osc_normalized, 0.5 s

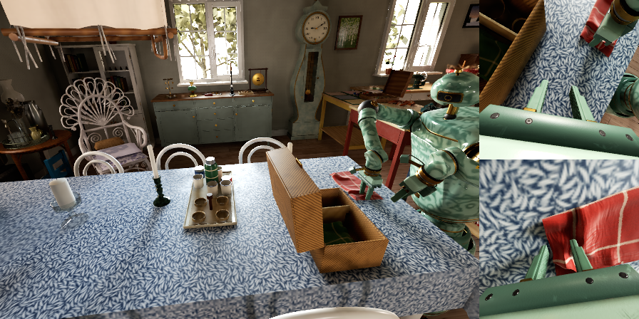R 428 74 25, 1 -4 -100, 27 -96 4, 40. L 407 303 174, 25 -36 -90, -84 -55 -1, 40. Base. Camera 857 1073 683, 16 -88 -44, -99 -17 -3

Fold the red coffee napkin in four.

[-0.001, -0.002, -0.051, 0.000, 0.000, 0.000, 0.28, 0.000, 0.000, 0.000, 0.000, 0.000, 0.000, 0.27, 0.000, 0.000, 0.000]
